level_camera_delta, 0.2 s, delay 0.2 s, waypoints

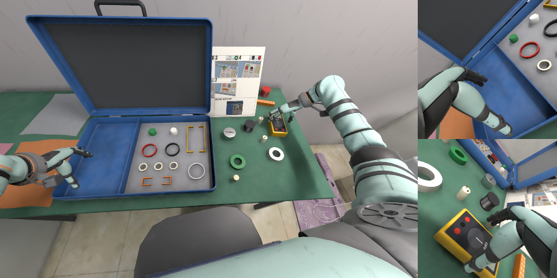R 345 494 421, 0 100 0, -100 0 5, 81, tips 13 -9 103, 18 87 105, 3 88 105. L -359 405 143, 2 99 -10, 18 -10 -98, 81, tips 13 10 103, 18 -89 104, 3 -89 105. Base. Head -12 49. Camera 1324, 3 85 53, 100 -3 0

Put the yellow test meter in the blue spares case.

R500521500499500500500i500500500m500500500 L499500499 B500500500
